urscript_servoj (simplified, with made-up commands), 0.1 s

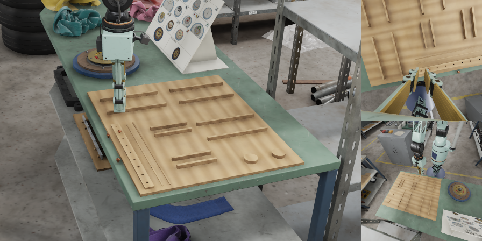R joints -25 34 121 3 25 3, 611 280 99, 0 2 -100, 34 -94 -2, 20. Torso joints 164. Base. Camera 1235 -1117 919, -26 83 -50, 95 32 4
servoj([-0.4394, 0.5974, 2.1054, 0.0450, 0.4339, 0.0553])
rq_move(225)
set_torso([0.164])
set_base([0.000, 0.000, 0.0000])

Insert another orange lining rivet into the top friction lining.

servoj([-0.4080, 0.6161, 2.1128, -0.0054, 0.4112, 0.0699])
set_base([0.000, 0.000, 0.0001])
